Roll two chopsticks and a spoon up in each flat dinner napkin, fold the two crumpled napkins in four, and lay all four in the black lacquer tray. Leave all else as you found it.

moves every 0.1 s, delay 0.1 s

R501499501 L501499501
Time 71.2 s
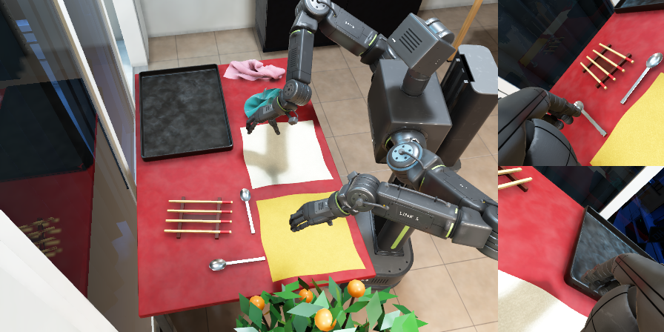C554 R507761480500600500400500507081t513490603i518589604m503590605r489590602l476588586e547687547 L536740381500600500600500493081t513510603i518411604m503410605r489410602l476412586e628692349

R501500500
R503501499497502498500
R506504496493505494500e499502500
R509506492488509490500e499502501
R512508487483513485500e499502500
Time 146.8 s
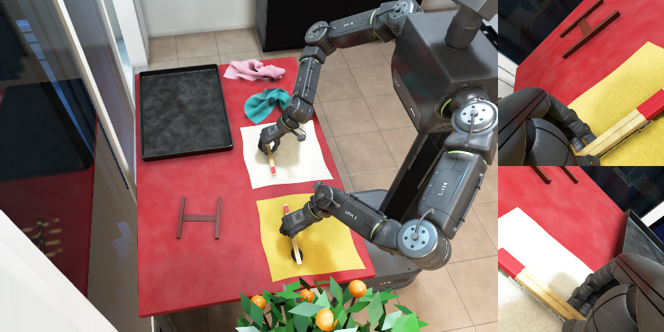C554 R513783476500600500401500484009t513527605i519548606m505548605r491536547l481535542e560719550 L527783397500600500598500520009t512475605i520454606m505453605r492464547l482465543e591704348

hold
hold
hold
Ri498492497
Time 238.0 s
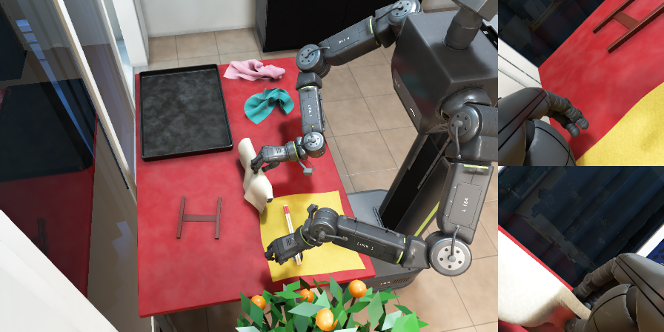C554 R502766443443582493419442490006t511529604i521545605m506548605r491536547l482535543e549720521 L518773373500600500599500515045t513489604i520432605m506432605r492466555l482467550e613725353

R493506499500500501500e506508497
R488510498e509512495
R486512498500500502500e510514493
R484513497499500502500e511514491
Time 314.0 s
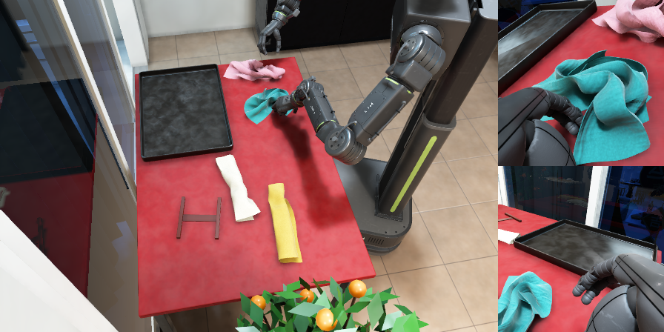C554 R517753578512582444406491468040t512513604i520565605m506565605r492534555l482533550e582668629 L531784527515596523597491476051t512492604i520429605m505429605r492466556l482467550e566728438

hold
hold
hold
Lt500497500i500503500m500503500
L501499499t500495500i500505500m500505500
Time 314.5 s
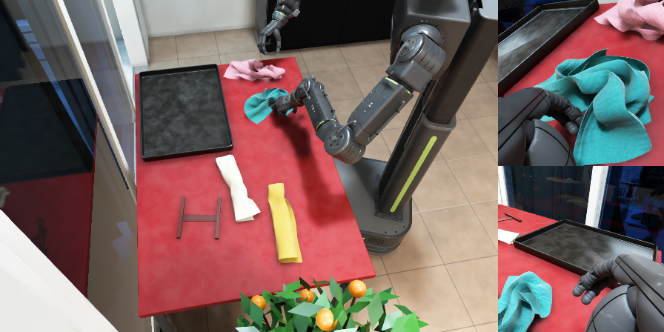C554 R517753578512582444406491468040t512513604i520565605m506565605r492534555l482533550e582668629 L531784527514597522597491477050t512492604i520429605m505429605r492466556l482467550e565729439

Lt500495500i500505500m500505500
Lt500495500i500505500m500505500
Lt500496500i500505500m500505500
Lt500496500i500505500m500505500
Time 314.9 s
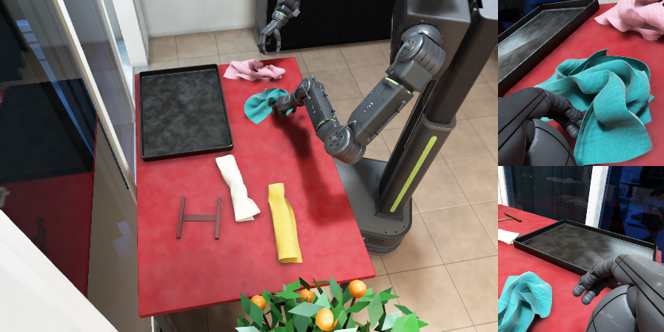C554 R517753578512582444406491468040t512513604i520565605m506565605r492534555l482533550e582668629 L531784527514597522597491477038t512486604i520436605m505436605r492466556l482467550e566729439

Lt500496500i500505500m500505500
Lt500496500i500505500m500505500
Lt500496500i500505500m500505500
Lt500496500i500505500m500505500
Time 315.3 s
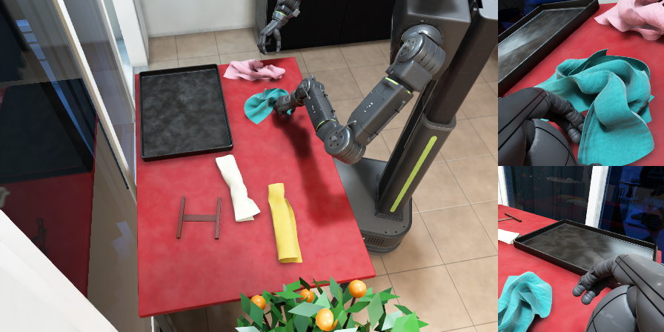C554 R517753578512582444406491468040t512513604i520565605m506565605r492534555l482533550e582668629 L531784527514597522597491477027t513482605i520442605m505442605r492466556l482467550e566729439

Lt500496500i500505500m500506500
Lt500495500i500505500m500505500
Lt500495500i500505500m500506500
Lt500495500i500505500m500506500
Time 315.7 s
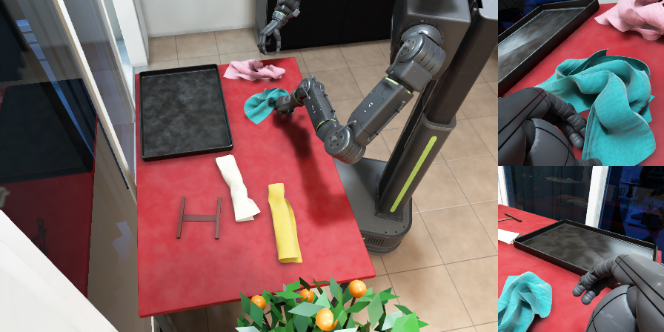C554 R517753578512582444406491468040t512513604i520565605m506565605r492534555l482533550e582668629 L531784527514597522597491477015t513476605i520448606m505448606r492466556l482467550e566729439

Lt500495500i500506500m500506500
Lt500495500i500506500m500506500
Lt500495500i500506500m500506500
Lt500495500i500506499m500506499
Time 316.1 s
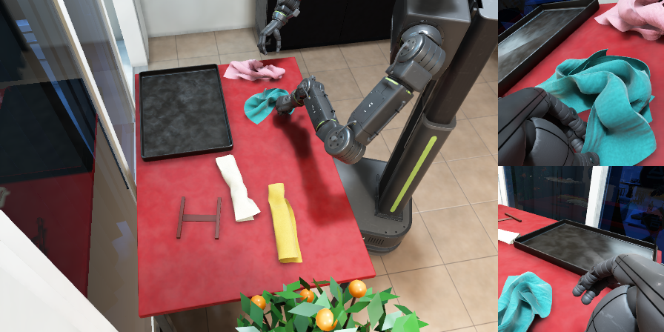C554 R517753578512582444406491468040t512513604i520565605m506565605r492534555l482533550e582668629 L531784527514597522597491477002t513471605i520455606m505456606r492466556l482467550e566729439

Lt500495500i500506499m500506500
Lt500494500i500505499
Lt500493500m500504499
Lt500493498i499503499m500504498
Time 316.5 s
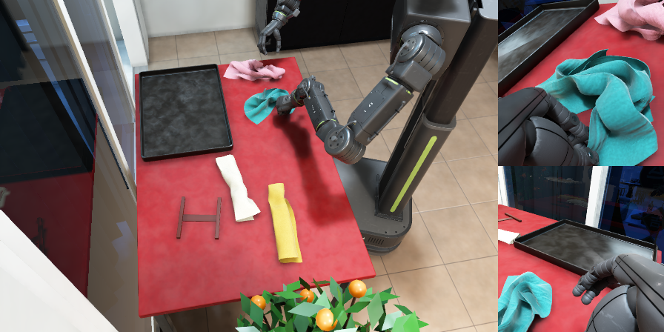C554 R517753578512582444406491468040t512513604i520565605m506565605r492534555l482533550e582668629 L531784527514597522597491477000t512470606i521459605m506459607r492466556l482467550e566729439

Lt501487496i498505498m499507496r500500499l500500499
Lt502482494i497507497m499509495r500500497l500500498
Lt502481493i497507497l501500498
Ll501500498
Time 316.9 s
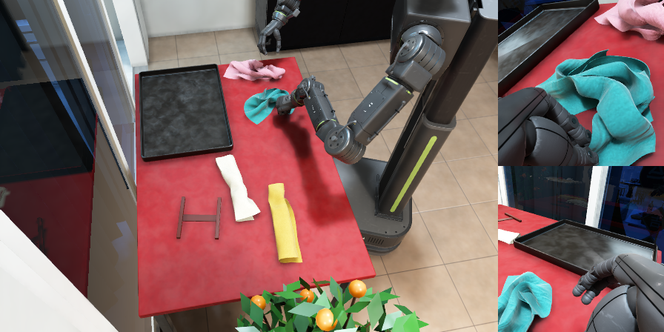C554 R517753578512582444406491468040t512513604i520565605m506565605r492534555l482533550e582668629 L531784527514597522597491477000t512469606i520461604m507460607r492466553l482467548e566729439

L502499499r500500498l501500498
Lr500500498l500500498
Lr500500498l500500498
L502500500r500500498l500500498
L502500500r500500498
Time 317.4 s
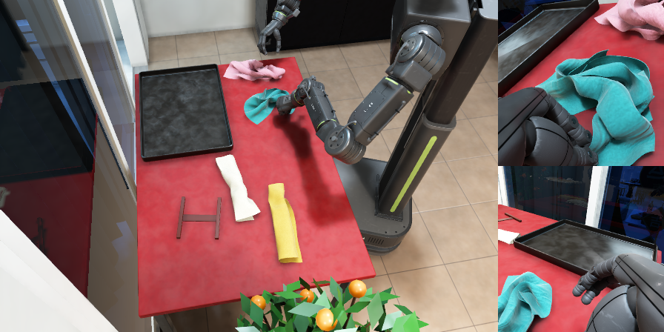C554 R517753578512582444406491468040t512513604i520565605m506565605r492534555l482533550e582668629 L532784527514597522597491477000t512469606i520461604m507460606r492466551l482467546e566729438

Lr500500498l500499498
L502499499r500499498
hold
L502499499l500499499
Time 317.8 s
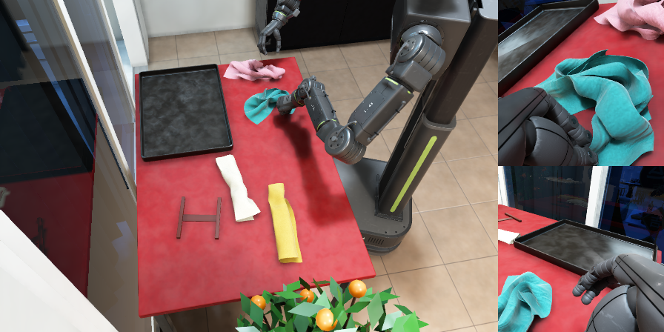C554 R517753578512582444406491468040t512513604i520565605m506565605r492534555l482533550e582668629 L532784527514597522597491477000t512469606i520461604m507460606r492466548l482466544e566729438

Lr500499499
hold
hold
Lr499499499
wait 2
L501494499501501500500
L500487498503501501500e496492493
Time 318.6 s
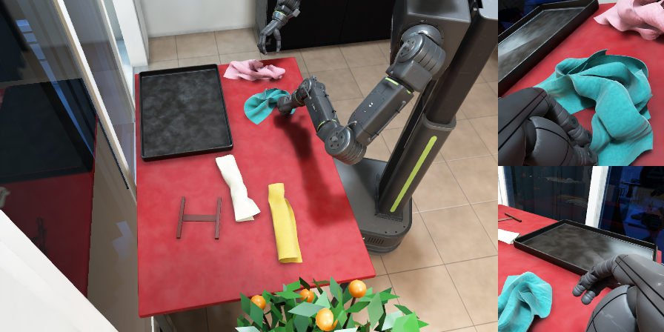C554 R517753578512582444406491468040t512513604i520565605m506565605r492534555l482533550e582668629 L532784527514597522597491477000t512469606i520461604m507460606r491464547l482465543e566729438

L499478496505502502500
L497472494506503503500
L495465491507504503500
L494461490507504503500
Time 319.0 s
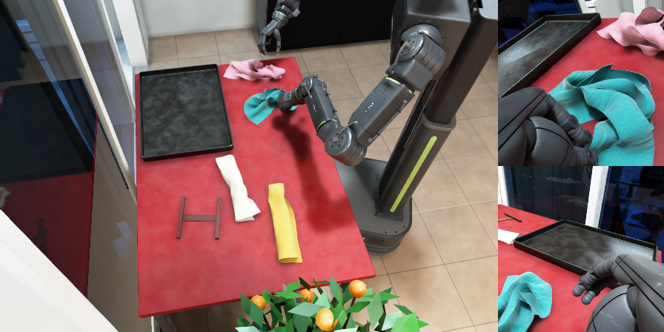C554 R517753578512582444406491468040t512513604i520565605m506565605r492534555l482533550e582668629 L531775525512595527596495474000t512469606i520461604m507460606r491464547l482465543e565724433

L493459490507504504500
L493459489507505505500
L492460488506505505500
L490460487506506506500
